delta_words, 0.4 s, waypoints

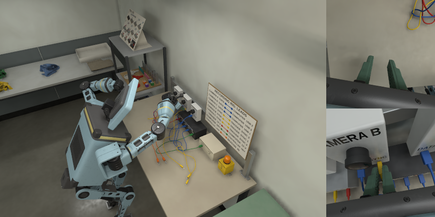R 112 1139 1407, 58 77 29, 44 0 -90, 9. L -340 1164 1547, 33 94 6, 19 0 -98, 31. Base. Camera 1310, -3 63 78, 100 4 0

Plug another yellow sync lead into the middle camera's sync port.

R right 9 down 2 away 4 tipright 1 close 9 L right 1 down 1 away 1 tipaway 0 B500500500
